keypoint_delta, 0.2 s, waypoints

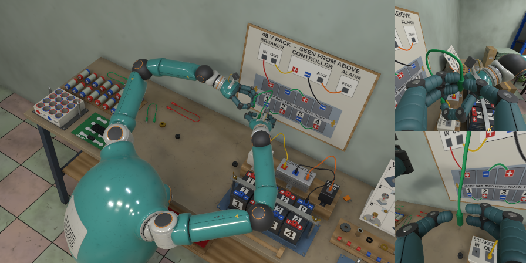R 328 1255 1282, 13 36 93, 97 14 -19, 20, tips 0 -21 130, 12 16 131, -12 17 131. L 288 1157 1246, 86 23 -45, -46 1 -89, 4, tips 0 12 130, 12 -8 131, -12 -10 132. Base. Camera 1603, 4 73 68, 100 -5 0

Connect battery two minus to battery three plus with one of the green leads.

R499499500508501499493499502t500504500i500495500m500495500 L500499501501501504497501496t500482487i500515490m500517490 B499500500
